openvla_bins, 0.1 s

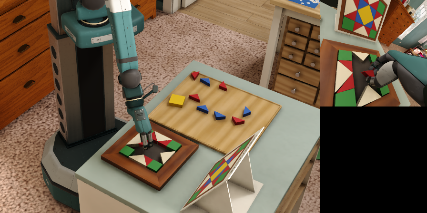R -50 127 1849, 5 76 65, 24 62 -75, 17, tips 15 31 124, 24 63 125, 6 63 125. Base. Camera 1352, 4 -76 -65

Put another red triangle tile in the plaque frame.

128 131 131 128 128 128 7 127 127 128 129 128 128 128 128 128 128 128 128
